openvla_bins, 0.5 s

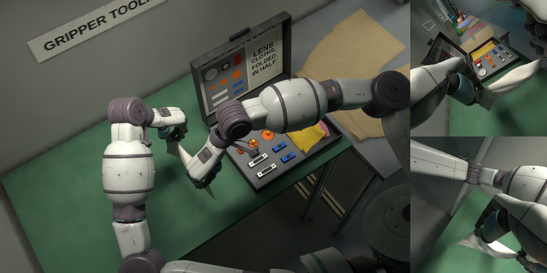R 1 137 1371, 4 49 87, -84 49 -24, 0, tips 21 49 151, 25 66 153, 9 56 78. L -100 2 1468, 3 50 87, -84 49 -25, 0, tips 22 -51 151, 31 -67 154, 6 -65 152. Base. Camera 1490, -4 -49 -87

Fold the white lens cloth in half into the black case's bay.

175 96 133 130 128 128 0 128 128 128 128 128 128 128 128 128 176 98 134 128 128 128 0 128 128 128 128 128 128 128 128 128 128 128 128
